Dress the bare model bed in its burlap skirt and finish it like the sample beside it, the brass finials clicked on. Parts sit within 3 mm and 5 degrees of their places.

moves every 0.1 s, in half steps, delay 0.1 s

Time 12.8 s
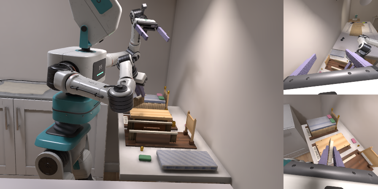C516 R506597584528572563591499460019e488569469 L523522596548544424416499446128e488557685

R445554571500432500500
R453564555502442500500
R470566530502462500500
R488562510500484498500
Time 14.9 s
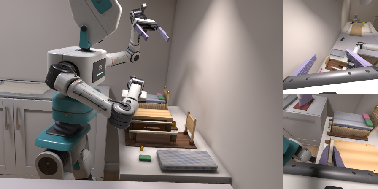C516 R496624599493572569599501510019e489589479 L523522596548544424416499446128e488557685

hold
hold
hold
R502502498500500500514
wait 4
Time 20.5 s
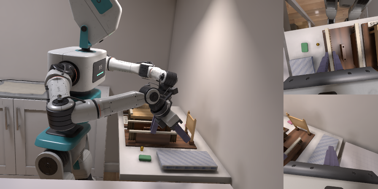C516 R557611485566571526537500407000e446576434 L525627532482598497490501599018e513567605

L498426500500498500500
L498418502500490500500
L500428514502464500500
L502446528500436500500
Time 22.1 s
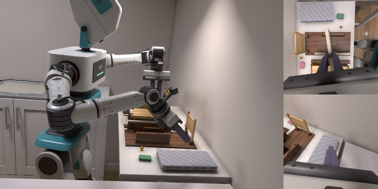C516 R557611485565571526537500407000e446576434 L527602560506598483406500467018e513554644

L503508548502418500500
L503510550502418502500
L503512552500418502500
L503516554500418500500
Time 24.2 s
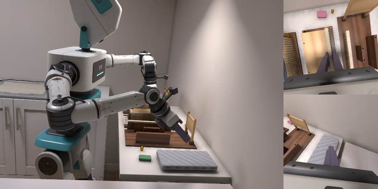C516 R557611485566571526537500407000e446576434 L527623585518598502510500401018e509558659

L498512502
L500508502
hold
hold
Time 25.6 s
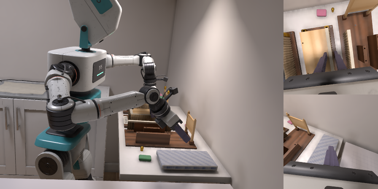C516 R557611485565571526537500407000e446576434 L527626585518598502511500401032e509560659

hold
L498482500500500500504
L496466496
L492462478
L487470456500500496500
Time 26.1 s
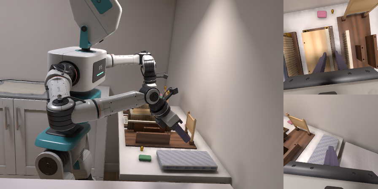C516 R557611485566571526537500407000e446576434 L526621584518598502511500401036e509558659

L485482426502500480500
L489496406502500464500
L493510418502500466500
L497516446500500476500
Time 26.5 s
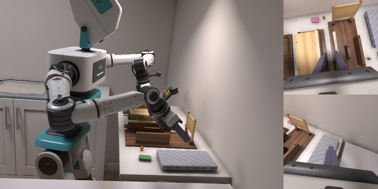C516 R557611485565571526537500407000e446576435 L524618568535594503510499401036e514554643

R500500502 L502512476498500488500
hold
hold
L500500500500500500500
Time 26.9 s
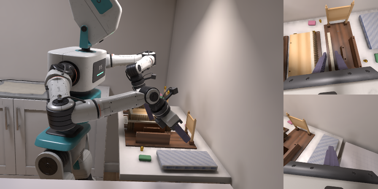C516 R557611485566571526537500407000e446576434 L524620563542591502511498401036e515554634

hold
hold
hold
L502512502
L504522502
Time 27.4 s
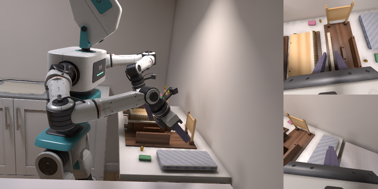C516 R557611485566571526537500407000e446576434 L524620563542591503511498401036e515554634

L506526502e500506498
L504522500
L502512500
hold
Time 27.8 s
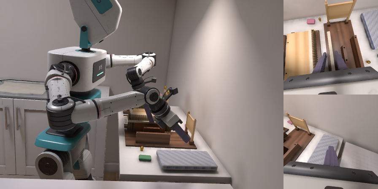C516 R557611485565571526537500407000e446576434 L525625563542591503511498401036e515556634

hold
L500500500500500500464
hold
hold
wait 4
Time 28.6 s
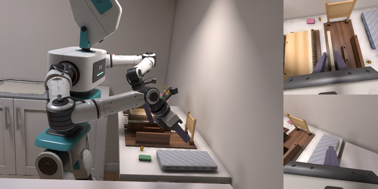C516 R557611485566571526537500407000e446576434 L525626563542591503511498401036e515556634

hold
hold
hold
L500478498
L500452498
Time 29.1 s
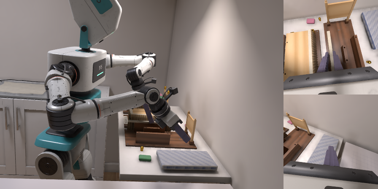C516 R557611485565571526537500407000e446576434 L525626563542591503511498401018e515556634

L500432500
L500424504
L500434516
L500448534
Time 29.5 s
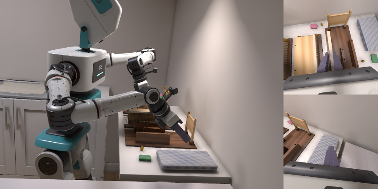C516 R557611485566571526537500407000e446576434 L525611564542591502511498401018e514550635

L501460568502500500500
L499470600
L500484620
L498496626502500502500e446512627
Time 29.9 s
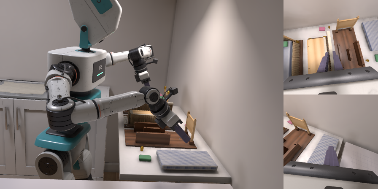C516 R557611485565571526537500407000e446576434 L525603581543590502510498401018e510546649

L498508628e430520625
L500520624504498500500e420528619
L499534604
L499542576
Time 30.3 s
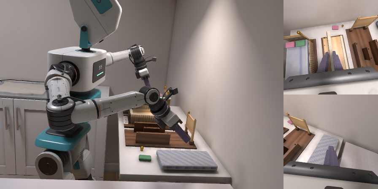C516 R557611485565571526537500407000e446576434 L524605608543590504511499401018e495551678

L499548542
L500552516
L500550502
L500544500
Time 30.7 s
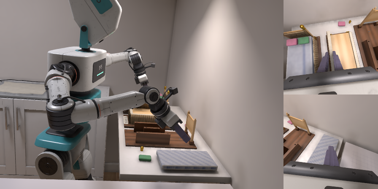C516 R557611485566571526537500407000e446576434 L524616616542591504511500401018e486558687

L500526498
hold
L500500500
hold
hold
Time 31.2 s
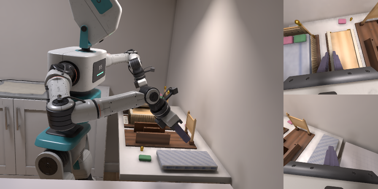C516 R557611485566571526537500407000e446576434 L524621616542591504511500401018e486561687

hold
L500500496
L500502492500502498500
L500508492
L500512496
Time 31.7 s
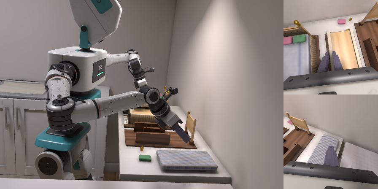C516 R557611485565571526537500407000e446576434 L524621615543590504510500401018e487561687

L500516500
L500516500
L500512500
L500506498
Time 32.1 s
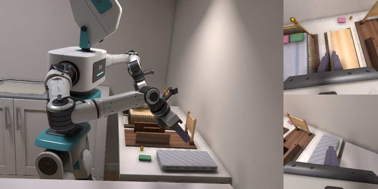C516 R557611485565571526537500407000e446576434 L524624615543590504510500401018e487562687

hold
hold
L500502500500500500500
hold
hold
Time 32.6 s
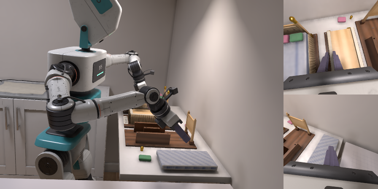C516 R557611485566571526537500407000e446576434 L524625615542590504510500401018e487562687

L500500498500500498514
hold
hold
L500500500500500500500
L500500500
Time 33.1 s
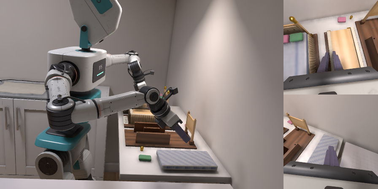C516 R557611485565571526537500407000e446576434 L524625615543590504510500401026e488563686

hold
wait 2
R506518488500496500500 L496484500
R514540474500488500500 L494468496500500500468
R519566458500476502500 L502470484
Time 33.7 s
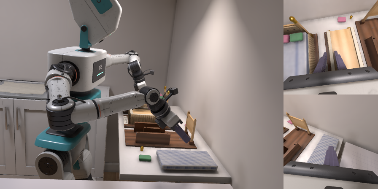C516 R557613485565571527538500407000e446576434 L524624615543590504510500401032e488562686

R523580450498470502500 L512480468
R521572458498476502500e518518510 L529490438e561482441
R514550472498486500500 L543496411e577482411
R508524484498494498500 L549500395500506500500
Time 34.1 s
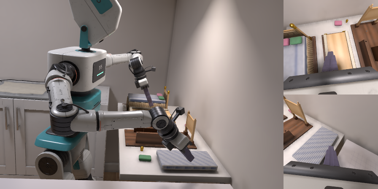C516 R562628475558572538554501416000e449580436 L527619607543590504510500401000e495559679

R500510496 L550504387500516500500
R498500500500500500500 L550508381500532500500
R500500500 L550510377498548500500
L548512377498558500500e525510436
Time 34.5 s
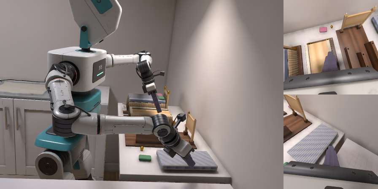C516 R562631473557572539556500417000e449581437 L537620583542591500498501400000e509558658

L546514377498564500500e519506442
L544516377498568500500
L542516377498568500500
L540514377498566500500
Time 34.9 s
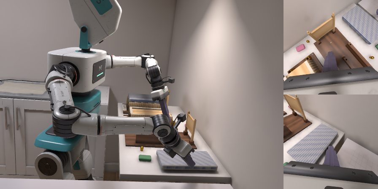C516 R563631473557572539556500417000e450582437 L547623556536591482454501411000e514560643

L538518379498564500500
L536520381498558500500
L534522390498550498500
L525520414498534498500
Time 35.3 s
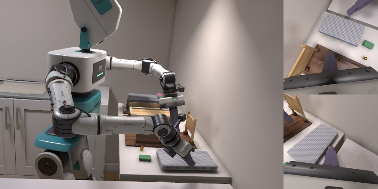C516 R563631473557572539556500417000e450582437 L555626530523592468419500441000e516565623

L517518446498518498500
L510512476
hold
L502500500500500498500
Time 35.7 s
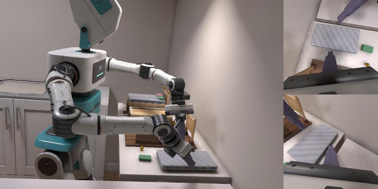C516 R563631473557572539556500417000e450582437 L559630516517592464410499456000e514569608

hold
hold
R498514502 L502514502
R498530504 L502530504
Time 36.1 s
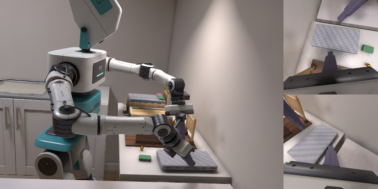C516 R563631473557572539556500417000e450582437 L559630516518592464410500456000e514569608

R498538506 L502538504
R500534504 L502536498
R498524512 L504522488
R496510520 L502510478
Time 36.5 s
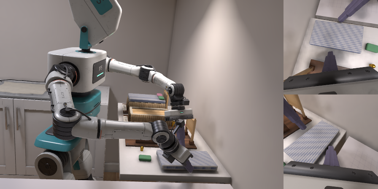C516 R562638474557572539556500417000e449584437 L560637517518592464410500456000e514572608

R498502516 L502502484
hold
hold
hold
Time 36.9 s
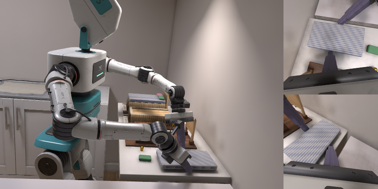C516 R562639476558572539556500417000e449585437 L560639514518592465410500456000e513573604

hold
R500488508 L500486494
R500474508 L500472494
R500464508 L498464494
R498466508 L496466494
R500478506 L498478494
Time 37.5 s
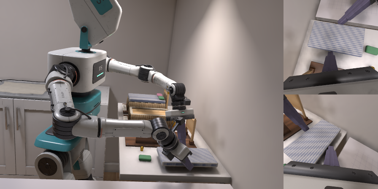C516 R562635476558572538556500417000e449583437 L560634514518592465410501455000e513571604

L500490494
hold
hold
hold
